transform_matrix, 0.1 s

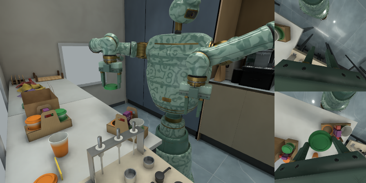R 408 -208 254, 0 -2 -100, -30 95 -2, 78. L 357 199 197, 0 0 -100, -10 99 0, 35. Base. Camera 904 313 456, -77 -55 -32, -58 81 1
right matrix: -0.953 -0.302 -0.004 0.408 -0.302 0.953 -0.019 -0.208 0.010 -0.017 -1.000 0.254; gripper: 0.078
left matrix: -0.995 -0.104 0.004 0.357 -0.104 0.995 0.004 0.199 -0.005 0.003 -1.000 0.197; gripper: 0.035
base: 0.000 0.000 0.000

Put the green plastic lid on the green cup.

right matrix: -0.749 -0.662 -0.002 0.405 -0.662 0.749 -0.003 -0.143 0.004 0.000 -1.000 0.243; gripper: 0.077
left matrix: -0.995 -0.103 0.004 0.357 -0.103 0.995 0.002 0.199 -0.005 0.002 -1.000 0.197
